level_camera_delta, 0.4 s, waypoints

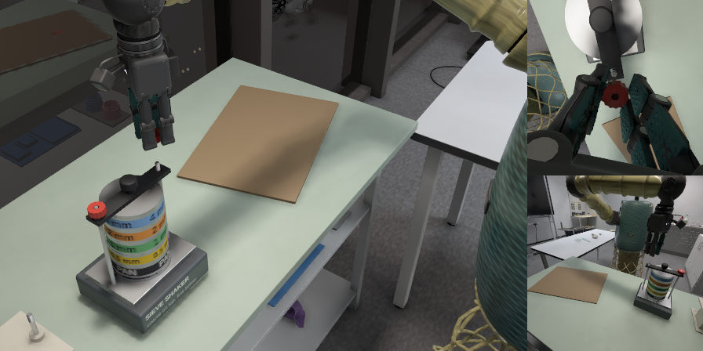R -173 552 784, 1 100 1, -46 0 89, 25. Base. Camera 860, 0 64 77, 100 -1 0

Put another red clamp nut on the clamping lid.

R499500497499498501495 B500500500
